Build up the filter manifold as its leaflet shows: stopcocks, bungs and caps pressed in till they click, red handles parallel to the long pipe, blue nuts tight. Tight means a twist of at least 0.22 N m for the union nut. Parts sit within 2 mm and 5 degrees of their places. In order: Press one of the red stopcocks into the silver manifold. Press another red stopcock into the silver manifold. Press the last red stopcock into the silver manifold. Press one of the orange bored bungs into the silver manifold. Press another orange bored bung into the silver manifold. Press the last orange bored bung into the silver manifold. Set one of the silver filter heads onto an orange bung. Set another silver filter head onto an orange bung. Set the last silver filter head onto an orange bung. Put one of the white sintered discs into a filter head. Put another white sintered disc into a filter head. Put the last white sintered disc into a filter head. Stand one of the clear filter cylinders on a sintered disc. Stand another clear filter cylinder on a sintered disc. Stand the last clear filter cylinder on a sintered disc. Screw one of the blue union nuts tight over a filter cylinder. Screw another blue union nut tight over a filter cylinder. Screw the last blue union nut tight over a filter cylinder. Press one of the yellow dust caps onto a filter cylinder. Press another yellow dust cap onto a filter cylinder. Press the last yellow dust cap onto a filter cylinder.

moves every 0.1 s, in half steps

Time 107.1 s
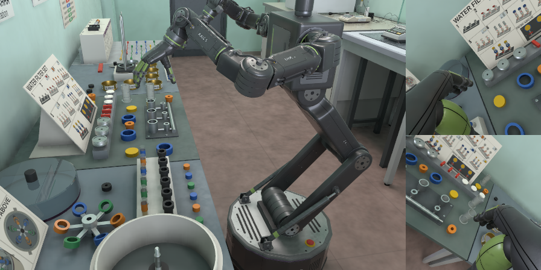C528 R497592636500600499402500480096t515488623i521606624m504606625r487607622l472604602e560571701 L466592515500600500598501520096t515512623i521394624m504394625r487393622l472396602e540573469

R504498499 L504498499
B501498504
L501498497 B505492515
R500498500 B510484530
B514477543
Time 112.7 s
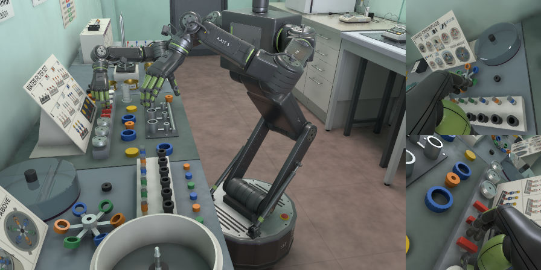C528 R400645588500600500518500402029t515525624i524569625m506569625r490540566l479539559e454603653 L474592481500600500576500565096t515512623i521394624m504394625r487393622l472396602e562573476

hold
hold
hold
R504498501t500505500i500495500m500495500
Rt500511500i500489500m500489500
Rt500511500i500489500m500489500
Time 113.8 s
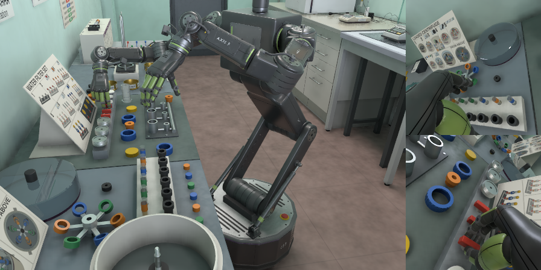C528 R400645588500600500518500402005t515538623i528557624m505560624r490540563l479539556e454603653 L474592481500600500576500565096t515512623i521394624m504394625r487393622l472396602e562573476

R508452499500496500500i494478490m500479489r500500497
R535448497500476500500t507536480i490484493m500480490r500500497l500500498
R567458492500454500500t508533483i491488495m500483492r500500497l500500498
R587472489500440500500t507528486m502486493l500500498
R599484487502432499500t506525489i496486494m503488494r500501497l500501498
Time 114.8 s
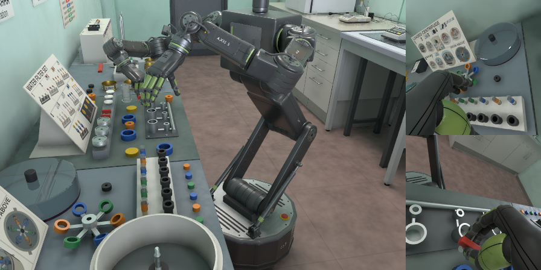C528 R439632583499600500591500459007t516537624i524559625m506559624r490542557l478542551e451598652 L474592481500600500576500565096t515512623i521394624m504394625r487393622l472396602e562573476

R603490486499428498500r499501499e481468475
R601496486501432497500t503524490i497486495m499488495e482472466
R590506486501438497500r500501499e484478461
R561524492499458498500e490486472
R528536497499482498500e498500488
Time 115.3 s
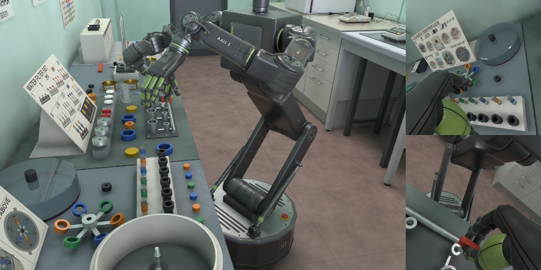C528 R464634580500600500599500517006t516537624i524559625m505558625r490543556l478542551e447592645 L475592480500600500576500565096t515512623i521394624m504394625r487393622l472396602e562573476

R509524501t503522491m500489495
R503508501500498500500t503521492i498487495m500490495
Rt502520492
Ri498488495
Rt502519493i497489496m500491496
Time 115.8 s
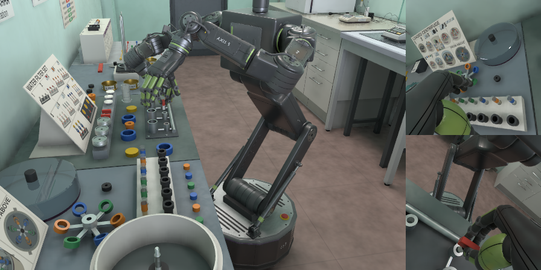C528 R464637580500600500598500519007t515536624i524558625m506558625r490543556l478542551e447592645 L474592481500600500576500565096t515512623i521394624m504394625r487393622l472396602e562573476

R504506499502496499500t502518493
R505516496504494499500
R505522496504496499500
R504524499502498499500
R503514501
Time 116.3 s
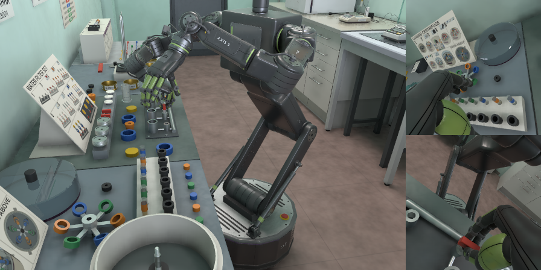C528 R465642579501600503598498522007t515537624i523558625m506558625r490543556l478542551e448595642 L474592480500600500576500565096t515512623i521394624m504394625r487393622l472396602e562573476

hold
hold
R502512499
R502526499
R501530502
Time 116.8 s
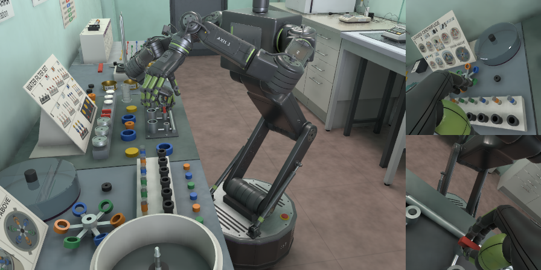C528 R465645579501600502598498522007t516537624i523558625m506558624r490543556l478542551e448596642 L475592481500600500576500565096t515512623i521394624m504394625r487393622l472396602e562573476

R501528502
R501528502t501520492i498488495
Rt502526489i498487495m499490496
Rt503529487i498486494m499489496
Rt503531486i498485494m499488495
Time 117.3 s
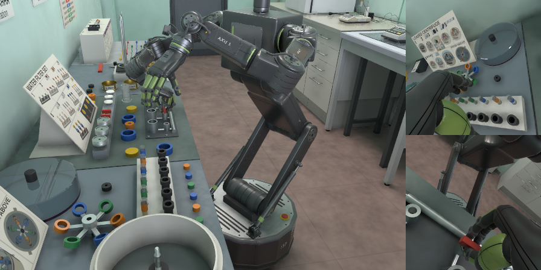C528 R465646579501600502598498522006t516537623i523558625m506557623r490543556l478542551e449597642 L475592481500600500576501565096t515512623i521394624m504394625r487393622l472396602e562573477

R499520503t504532485m500487495
R501508502
R501494502t503530485
R501488502t502528487i497485494m498488495
R501486504t502525489i497486495m498489495
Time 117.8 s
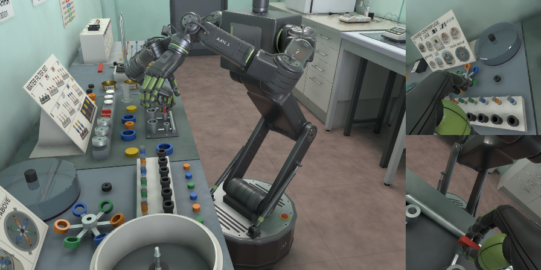C528 R465646579502600502598498522006t516537624i524558625m507558624r490543556l478542551e448596642 L474592480500600500576500565096t515512623i521394624m504394625r487393622l472396602e562573477

Rt501522491i498487495m498489495
Rt502520492i498488496m499490496
Rt502518493i499490496m500491496
Rt501517494i498491497m500493497
Rt501512496i499494498m500495498
Rt500504499i499498499m499498499
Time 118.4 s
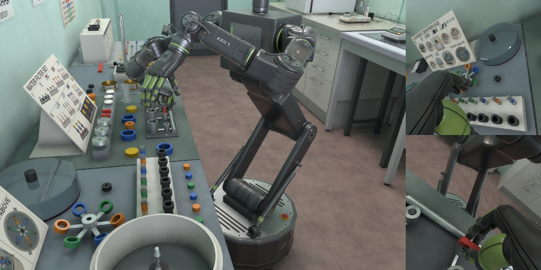C528 R465645579501600502598498522008t516536624i523559626m506558625r490543556l478542551e448596642 L474592481500600500576500565096t515512623i521394624m504394625r487393622l472396602e562573476

Rt500499500i500501500m499501500
Rt500497500i500503500m500503500
Rt500495500i500505500m500505500
Rt500489500i500511500m500511500r500498504l500498504
Rt500491500i500508500m500508500r500499504l500499503
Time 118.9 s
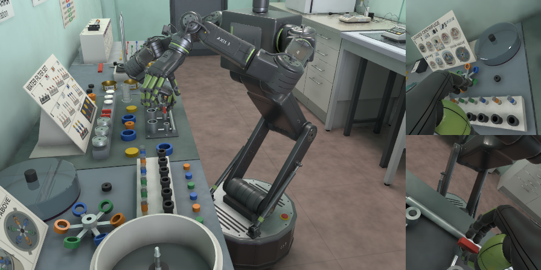C528 R465644579501600502598498522024t515528624i523567626m506567625r490541558l478541553e448596642 L474592481500600500576500565096t515512623i521394624m504394625r487393622l472396602e562573476

Rr500498507l501498506
Rm501501500
Rr500500504l500500503
Rr500500502l500500502
Rr500500502l500500502
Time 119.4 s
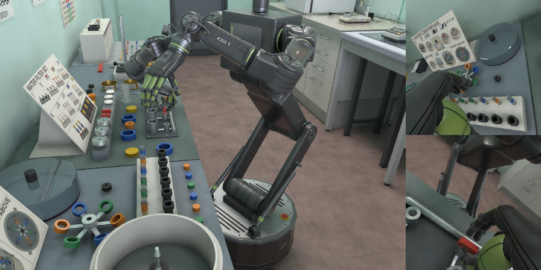C528 R465644579501600502598498522031t515524624i523570626m506569625r490541564l478540558e448596642 L474592481500600500576500565096t515512623i521394624m504394625r487393622l472396602e562573476

R502494499r500500502
R500474500
R493454498500506500500r500500501
R465458491500530500500
R435472484501552502500
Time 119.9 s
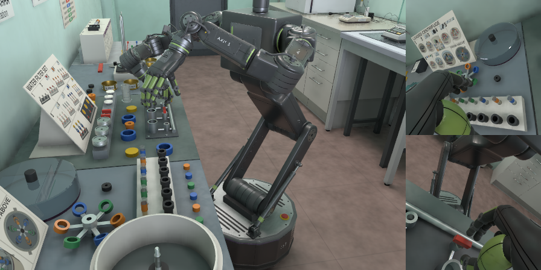C528 R459637578501600503600498507031t515524624i523570626m507569625r490540566l478539559e447593643 L475592481500600500576500565096t515512623i521394624m504394625r487393622l472396602e562573476

R419482479499564503500
R416488478499568503500e496482514
R414492479499568503500
R417492480499566503500
R418492477499566503500
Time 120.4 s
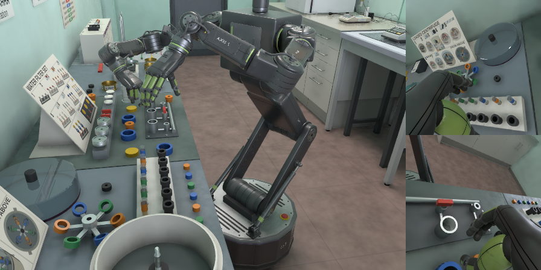C528 R435634571502600502584499446031t515524624i523570626m507569625r490540566l478539559e447590646 L474592481500600500576500565096t515512623i521394624m504394625r487393622l472396602e562573476

R418490477499568503500
R416490478499568503500
R416492478499568504500
R421492479499566504500
R427494479497560503500e494490489
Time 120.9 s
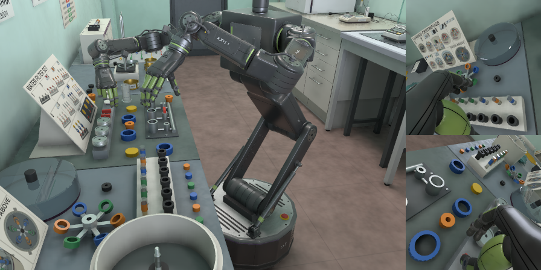C528 R412633565501600500535500406031t515524624i523570626m507569625r490540566l478539559e446588645 L474592481500600500576500565096t515512623i521394624m504394625r487393622l472396602e562573476

R447502482497544503500
R469512490499528504500
R488510496501512502500
hold
hold
hold
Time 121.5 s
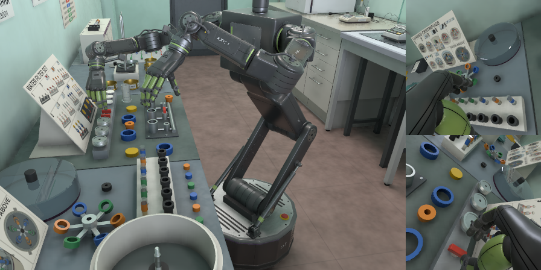C528 R405635563501600500518500402031t515524624i523570626m507569625r490540566l478539559e446588644 L474592481500600500576500565096t515512623i521394624m504394625r487393622l472396602e562573476

hold
hold
hold
R504498499
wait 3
R501520504
R499544504
R501550502
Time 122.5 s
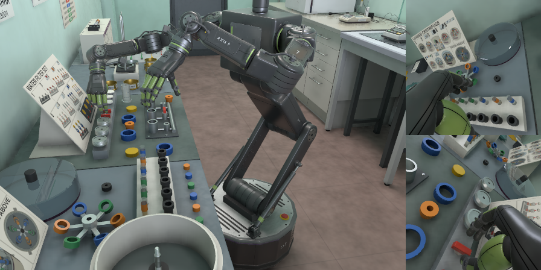C528 R405638564501600500518500402031t515524624i523570626m507569625r490540566l478539559e446590644 L474592481500600500576500565096t515512623i521394624m504394625r487393622l472396602e562573476

R502540499
R502522499
hold
hold
hold
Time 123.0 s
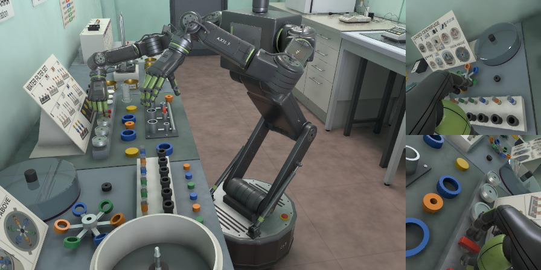C528 R405646564501600500518500402031t515524624i523570626m507569625r490540566l478539559e447593643 L474592481500600500576500565096t515512623i521394624m504394625r487393622l472396602e562573476

Rt500512500i500487499m500489500
hold
Rt500511500i500493499m500490500
Rt500504500i500496500
Rt500505498i500497499m500498499
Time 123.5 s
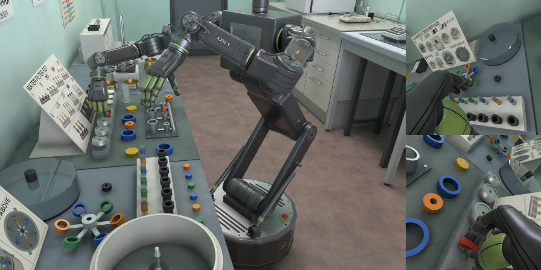C528 R405646563500600500518500402010t515534625i524559625m507559626r490540566l478539559e447592643 L474592481500600500576500565096t515512623i521394624m504394625r487393622l472396602e562573476

Rt502518492i498490496m499492495r500500497l501500498
Rt503529486i497485493m499486492
Rt503526489i497487495m499488494r500500497l501500497
R503484501t503529486i497485494m499486493r500500497
R503460501t504530486i497484494r500500497l501500498
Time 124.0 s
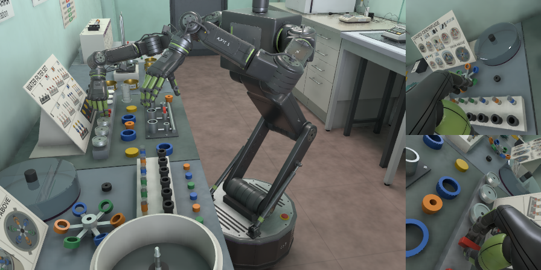C528 R405644564501600500518500402006t516537623i523558625m507558624r490540562l479539556e447592643 L474592481500600500576500565096t515512623i521394624m504394625r487393622l472396602e562573476

R520448497501514502500t503529486m498485493r500500497l500500498
R552452491501536502500t503527487m498486493r500500497l500500498
R576466489500550500500t503526489i498485494m499487494l500500498
R586480485500556500500t502523490i499486494m500489495r500501497l500501498
R587488483500558500500t502522491i499487495m499490495l500501498
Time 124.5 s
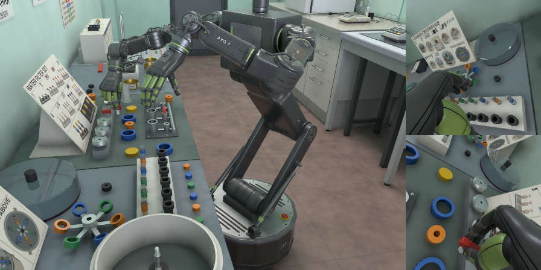C528 R421635561499600501479501402006t515536623i523557625m506558625r490541558l479540553e448588656 L475592481500600500576500565096t515512623i521394624m504394625r487393622l472396602e562573476

R586488481497558499500t502520492i499488495m499490495
R587490483497560499500t501518493i498490496m500491496r500501499l500501499
R593490483500564500500t501517494l500501499
R598486479500568500500t501516494i498491497m499492496r499501499
R598486479500570500500r499501499
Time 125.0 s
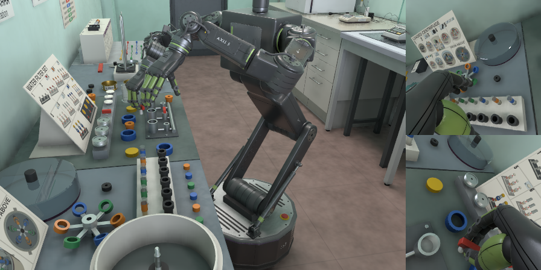C528 R446632556500600500427500431007t515536624i524557625m507558625r490542556l478541551e448592651 L474592481500600500576500565096t515512623i521394624m504394625r487393622l472396602e562573476

R599488481500572500500
R588492485500562500500t502518493m499491496r500501499
R569498487502548499500t502519493i498490496e508520400
R561502487502540499500e496476408
R548508492502534499500e486436422
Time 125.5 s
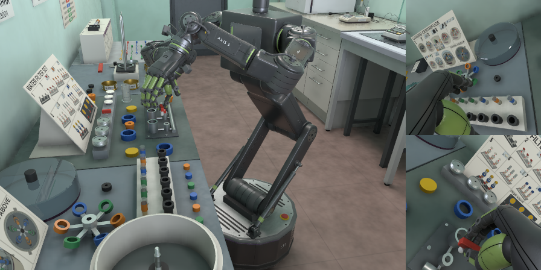C528 R467631552500600499403499474007t515536624i524557625m506558625r490543556l478541551e449598624 L475592480500600500576500565096t515512623i521394624m504394625r487393622l472396602e562573476

R528526497502522499500e491448450
R513534500502510499500e497480480
R505522502e501494491
hold
R503498501500500500500
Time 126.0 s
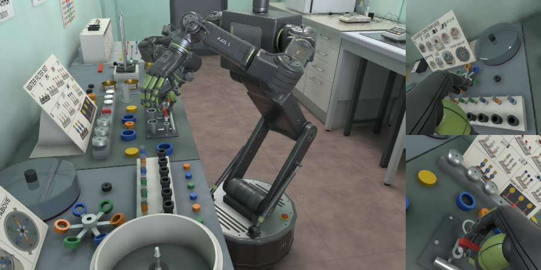C528 R469637552500600500402500482007t515536624i524557625m506558625r490543556l478541551e447591617 L475592481500600500576500565096t515512623i521394624m504394625r487393622l472396602e562573476

hold
hold
R501506504496504499500
R503514508494508500500e499500504
R502520506e498494501
